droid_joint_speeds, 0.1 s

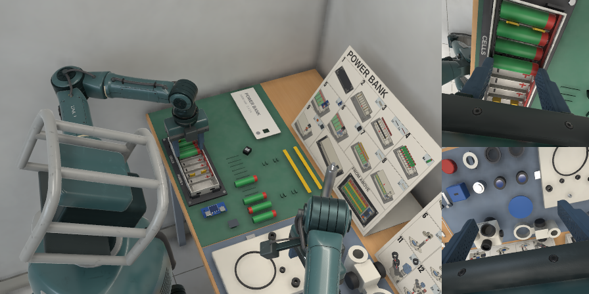R joints 141 42 -109 104 -51 98 -122, 376 -178 270, 0 0 -100, 0 100 0, 110. L joints 79 92 -75 126 92 -92 -55, 321 387 50, 1 0 -100, 100 0 1, 59. Torso joints 248. Base. Camera 85 -511 1125, 23 61 -76, 93 -36 -1

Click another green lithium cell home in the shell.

[0.00, 0.00, 0.00, 0.00, 0.00, 0.00, 0.00, 0.00, 0.00, 0.00, 0.00, 0.00, 0.00, 0.00, 0.00, 0.56, 0.000, 0.000, 0.000, 0.00]
